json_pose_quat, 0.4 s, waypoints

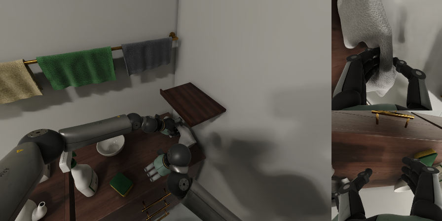R 429 -17 89, 30 30 -90, -54 84 10, 69, tips 0 -44 145, 23 43 146, 0 43 146, -23 43 147. L 639 -160 112, 37 -71 -60, 21 -57 80, 22, tips 0 20 144, 23 -20 146, 0 -19 146, -23 -19 146. Base. Head -8 42. Camera 138 -12 706, 73 -10 -67, -14 -99 0
{"right": {"position": [0.429, -0.017, 0.089], "rotation": [0.190, -0.265, 0.939, 0.106], "gripper": 0.069, "thumb": [0.000, -0.044, 0.145], "index": [0.023, 0.043, 0.146], "middle": [0.000, 0.043, 0.146], "ring": [-0.023, 0.043, 0.147]}, "left": {"position": [0.639, -0.160, 0.112], "rotation": [0.430, 0.877, 0.181, 0.120], "gripper": 0.022, "thumb": [0.000, 0.020, 0.144], "index": [0.023, -0.020, 0.146], "middle": [0.000, -0.019, 0.146], "ring": [-0.023, -0.019, 0.146]}, "base": [0.000, 0.000, 0.000], "head": [-0.140, 0.732]}

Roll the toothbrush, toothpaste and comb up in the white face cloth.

{"right": {"gripper": 0.070, "ring": [-0.023, 0.042, 0.147]}, "left": {"position": [0.637, -0.154, 0.103], "rotation": [0.414, 0.885, 0.178, 0.115], "gripper": 0.007, "thumb": [0.000, 0.018, 0.143], "index": [0.023, -0.017, 0.145], "middle": [0.000, -0.016, 0.145], "ring": [-0.023, -0.017, 0.146]}}
